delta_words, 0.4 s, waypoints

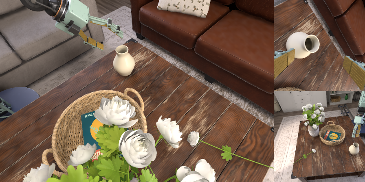R -152 491 640, 61 76 22, 79 -59 -14, 137. Base. Camera 780, -3 83 56, 100 4 0

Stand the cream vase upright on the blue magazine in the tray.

R left 1 down 18 away 17 tipaway 25 cw 29 tipleft 6 close 6
